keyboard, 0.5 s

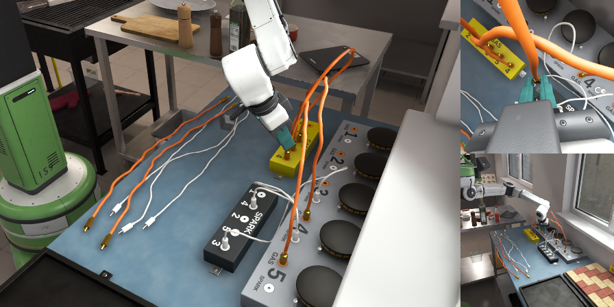R 129 549 760, 45 88 19, 39 0 -92, 13. Base. Camera 721, 0 61 79, 100 -1 0

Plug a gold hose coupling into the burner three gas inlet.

> d99 f47 w25 i2 e9 l6 x13
